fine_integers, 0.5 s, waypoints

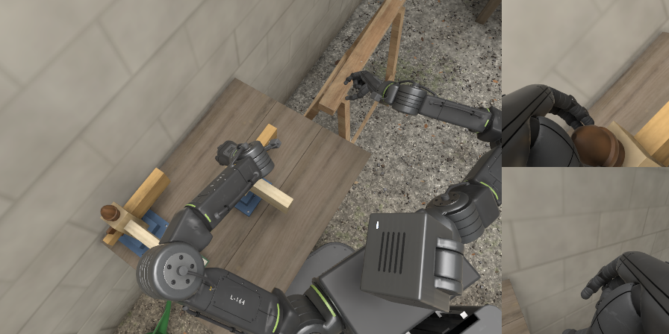R 522 -291 237, 42 49 -77, 85 -51 14, 23, tips 12 15 104, 13 64 105, 6 37 62, -8 33 55, -18 33 50. L 497 119 269, -1 -2 -100, -96 -27 1, 42, tips 12 -11 104, 20 -65 105, 6 -67 105, -9 -35 47, -18 -35 43. Base. Camera 142 232 1147, 33 -15 -93, -53 -85 -6
52207,-29050,23665,-23693,-14207,-9510,2296,1240,1482,10449,1294,6394,10508,556,3682,6192,-812,3331,5487,-1818,3287,4989,49687,11861,26945,24891,-18852,60,4201,1163,-1137,10428,2006,-6478,10521,589,-6717,10505,-852,-3523,4724,-1836,-3483,4297,0,0,0

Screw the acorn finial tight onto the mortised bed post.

52192,-29176,23631,-23687,-14214,-9511,2301,1226,1486,10451,1296,6396,10506,557,3683,6201,-813,3333,5487,-1794,3288,4942,49726,11693,27071,30485,-7578,-13,4103,1266,-1244,10427,1994,-6677,10518,511,-6626,10504,-849,-3403,5281,-1831,-3306,4679,-3,-1,-1
